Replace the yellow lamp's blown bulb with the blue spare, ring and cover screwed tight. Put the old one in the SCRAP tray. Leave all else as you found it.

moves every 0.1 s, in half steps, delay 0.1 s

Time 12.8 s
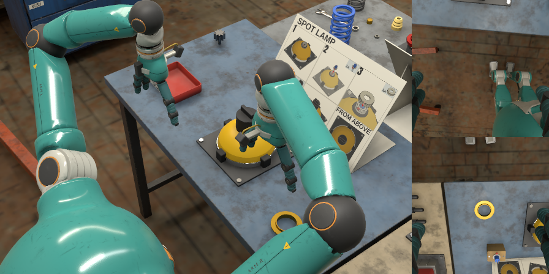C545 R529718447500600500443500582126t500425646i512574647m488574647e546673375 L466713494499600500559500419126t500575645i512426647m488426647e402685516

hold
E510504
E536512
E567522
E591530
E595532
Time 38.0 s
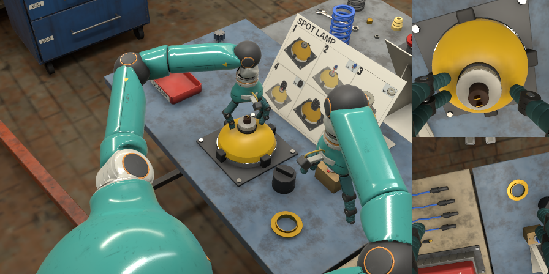C545 R559718428500600500458500591126t500425646i512574647m488574647e563673355 L521769535500600500405500470068t500543645i512458646m488458646e448716528

L500500500
Lt500498500i500502500m500502500
Lt500490500i500510500m500510500
Lt500488500i500512500m500512500
Lt500488500i500512500m500512500
Lt500496500i500503500m500503500
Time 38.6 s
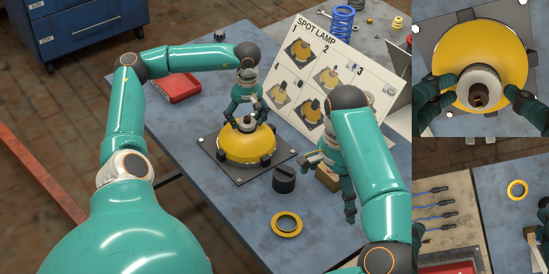C545 R559718428500600500458500591126t500425646i512574647m488574647e563673355 L521769535500600500405500470050t500534645i512467646m488466647e447716528

Lt500494499i500505499m500505499
Lt500485496i500512497m500511497
Lt500477492i500518495m500518495
Lt500478493
L500500500500468500500t500477493i500519496m500519496
L502498499500424500500
L502498499498400501500e504490498
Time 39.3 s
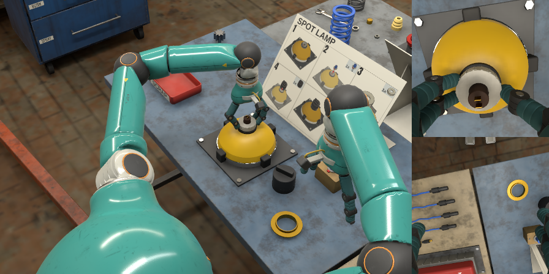C545 R559718428500600500458500591126t500425646i512574647m488574647e563673355 L521770535500600500412500453043t500530645i512470646m488470646e447716528

L502498499498392501500i500519495
L500498500498390501500
L500500500498390501500
L502500499498392501500
L502498499500392500500
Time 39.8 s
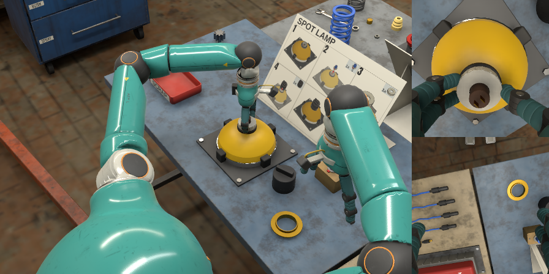C545 R559718428500600500458500591126t500425646i512574647m488574647e563673355 L522769535500600500493500400043t500530645i512470646m488470646e448715528

L502498499500390500500
L500498500497392499500
L500498500497392499500
L500498500498392501500
L500498500498392501500
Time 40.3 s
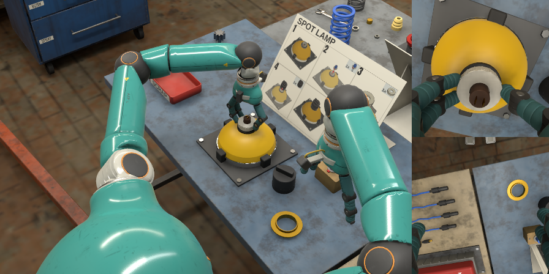C545 R559718428500600500458500591126t500425646i512574647m488574647e563673355 L522769535500600500581500442043t500531645i512470646m488470646e448715528

L500498500497392499500e499490498
L500498500499390498500
L500498500500390500500
L500498500498390501500
L500498500497392499500
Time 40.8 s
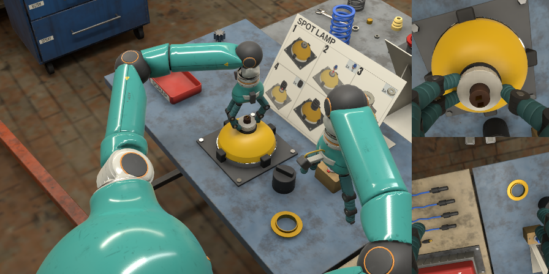C545 R559718428500600500458500591126t500425646i512574647m488574647e563673355 L522769535499600500592500540043t500531645i512471646m488471646e448714528

L498498501499392498500
L498498501500392500500
L500498500500390500500
L499498498500392500500
L497498499500392500500
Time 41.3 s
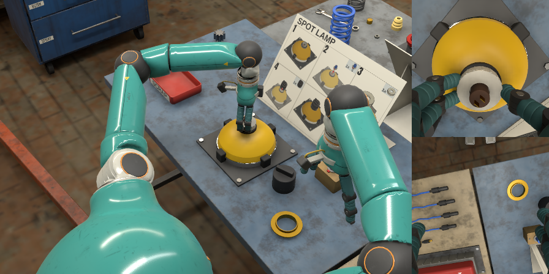C545 R559718428499600500458500591126t500425646i512574647m488574647e563673355 L522769535500600500514500599043t500531645i512471646m488471646e448714528

L497498499498392501500e495492498
L499498498497392499500
L499498498498392501500
L499498498498392501500
L499498498500392500500
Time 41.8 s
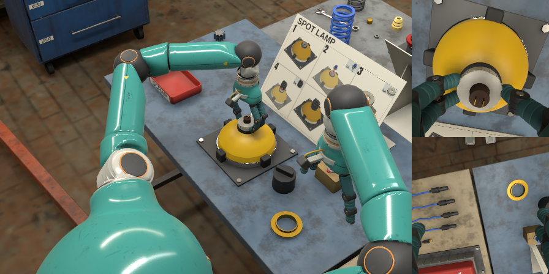C545 R559718428500600500458500591126t500425646i512574647m488574647e563673355 L522769535500600500423500563043t500531645i512471646m488470646e448713527

L499498498500424500500
L499498498500468500500
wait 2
Lt500478493i500516496m500516496
Lt500490498i500507499m500507499
Lt500501500i500499500m500499500
Lt500502500i500498500m500498500
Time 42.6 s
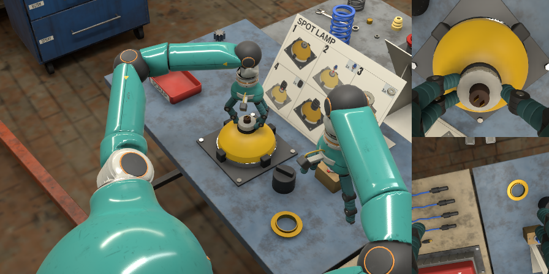C545 R559718428500600500458500591126t500425646i512574647m488574647e563673355 L522769535500600500403500524045t500531645i512469647m488469647e448713527

Lt500503500i500497500m500497500
Lt500503500i500497500m500497500
Lt500503500i500497500m500497500
Lm500497500
Lt500502500i500498500
hold
L500500500500502500500
L500500500500534500500
L501500502500576500500
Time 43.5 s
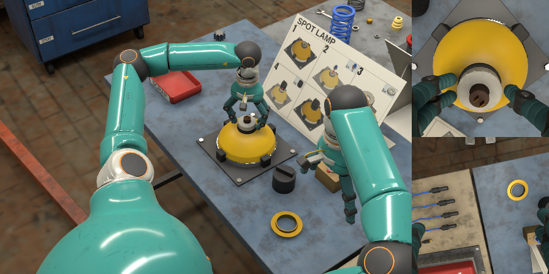C545 R559718428500600500458500591126t500425646i512574647m488574647e563673355 L521769535500600500403500524055t500537645i512465646m488464647e448713527

L501500502500602500500
L500500500502608499500e502496499
L500500500502610499500
L500500500502610499500
L501500502502610499500
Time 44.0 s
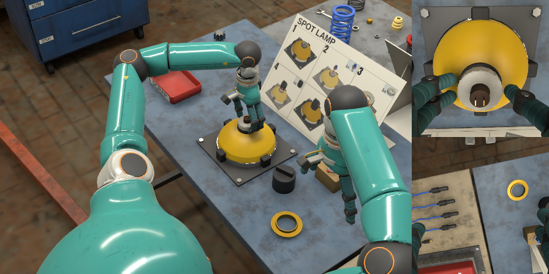C545 R559718428499600500458500591126t500425646i512574647m488574647e563673355 L522769535500600500458500591055t500537645i512465646m488464647e448713527

L503500501502608499500
L502500499501608502500
L502500499503610501500
L500500500502610499500e502494499
L499500498502610499500
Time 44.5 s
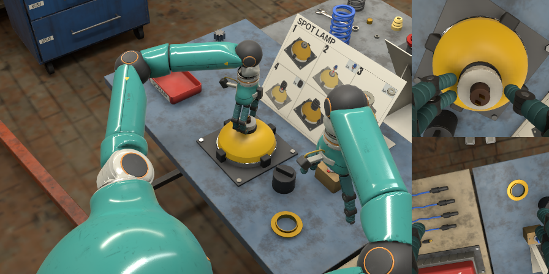C545 R559718428500600500458500591126t500425646i512574647m488574647e563673355 L522769535500600500557500582055t500537645i512465646m488464647e448715528

L500498500502610499500
L500502500500610500500
L500500500500610500500
L499500498502608499500
L499500498502608499500
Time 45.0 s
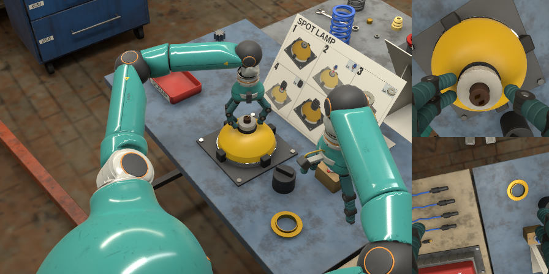C545 R559718428499600500458500591126t500425646i512574647m488574647e563673355 L522769535500600499600500493055t500537645i512465646m488464647e448715528

L500500500502610499500
L500500500502610499500
L499500498502610499500e497496499
L499500498502610499500
L498500501502608499500
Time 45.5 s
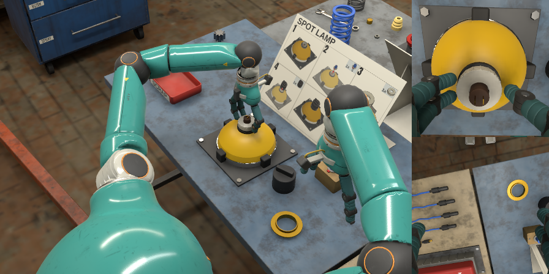C545 R559718428500600500458500591126t500425646i512574647m488574647e563673355 L522769535500600500545500411055t500537645i512465646m488464647e448715528

L498500501501610502500
L498500501501610502500
L500500500502610499500
L500500500502610499500
L500500500502610499500e497496499
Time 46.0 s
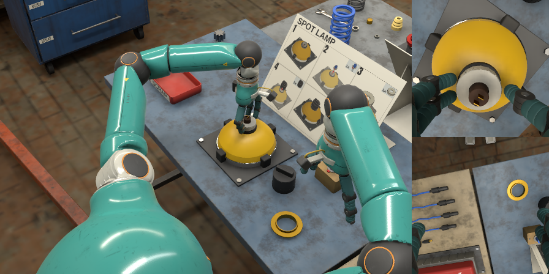C545 R559718428500600500458500591126t500425646i512574647m488574647e563673355 L522769535500600500446500416055t500537645i512465646m488464647e448716528

L500500500500608500500
L500500500500576500500
L500502500500532500500
L500500500500508500500
hold
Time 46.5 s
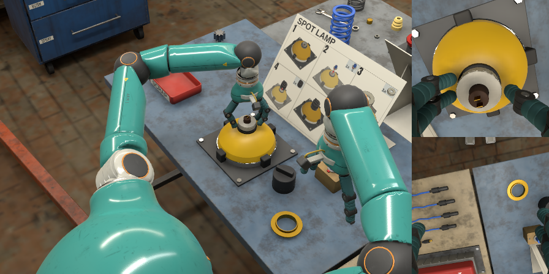C545 R559718428500600500458500591126t500425646i512574647m488574647e563673355 L522769535500600500403500476055t500537645i512465646m488464647e448716528

Lt500499500i500501500m500502500
Lt500490500i500510500m500510500
Lt500496500i500503500m500503500
Lt500499500i500501500
Lt500496499i500503499m500504499
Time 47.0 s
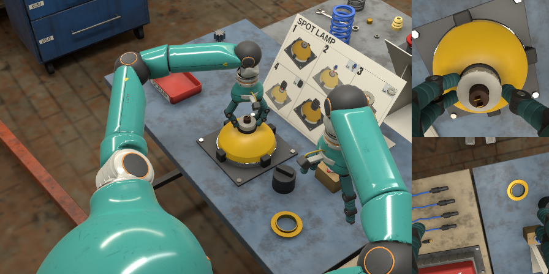C545 R559718428500600500458500591126t500425646i512574647m488574647e563673355 L522769535500600500403500476048t500533645i512468647m488467647e448716528

Lt500486497i500511498m500512498
Lt500477493i500518496m500519495
Lt500476492i500519495m500520495
L500500500500498500500t500476492i500519495m500520495
L500498500500466500500
L500498500500424500500
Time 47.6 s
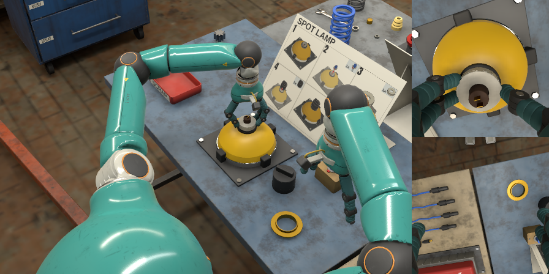C545 R559718428500600500458500591126t500425646i512574647m488574647e563673355 L522769535500600500404500472043t500530645i512470646m488470647e448716528

L500498500500398500500
L500498500498390501500
L500500500498390501500
L500500500498390501500e499492498
L500498500498390501500
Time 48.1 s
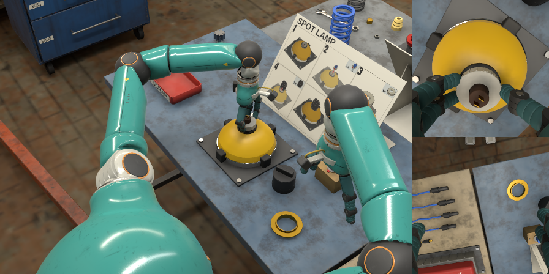C545 R559718428500600500458500591126t500425646i512574647m488574647e563673355 L522769535500600500468500405043t500530645i512470646m488470646e448716528

L498498501498390501500
L498500501498390501500
L497500499500392500500
L499500498498388501500
L499500498498390501500
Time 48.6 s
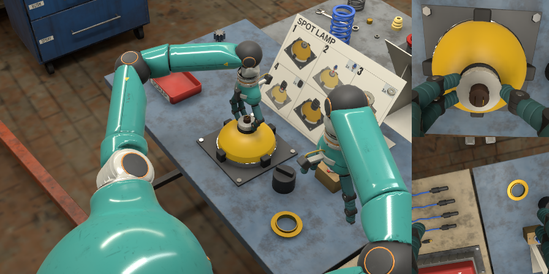C545 R559718428499600500458500591126t500425646i512574647m488574647e563673355 L522769535500600501565500424043t500530645i512471646m488470647e448715528

L497500499498390501500
L499500498497390499500
L499500498497390499500e499490498
L499500498498392501500
L499500498498390501500
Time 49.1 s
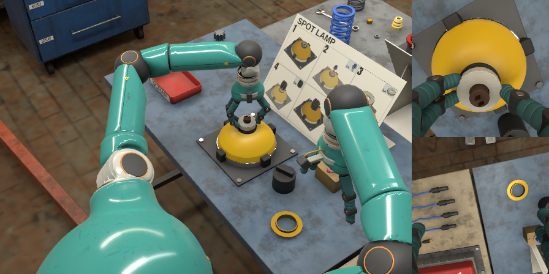C545 R559718428500600500458500591126t500425646i512574647m488574647e563673355 L522769535500600500599500517043t500530645i512471646m488470647e448714528

L499500498498390501500
L499500498499390498500
L499500498499392498500
L499500498498390501500
L501500497498390501500
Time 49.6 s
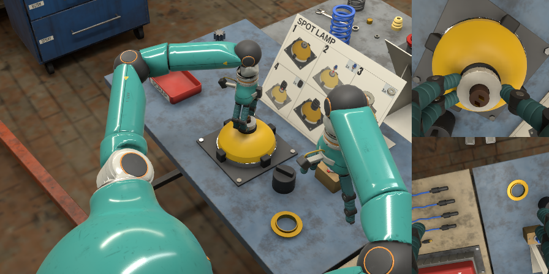C545 R559718428500600500458500591126t500425646i512574647m488574647e563673355 L522769535500600500536500593043t500530645i512471646m488470647e448714528

L501498497500390500500
L499498498500390500500
L501500497499392498500e499490498
L502500499497390499500
L502500499497390499500
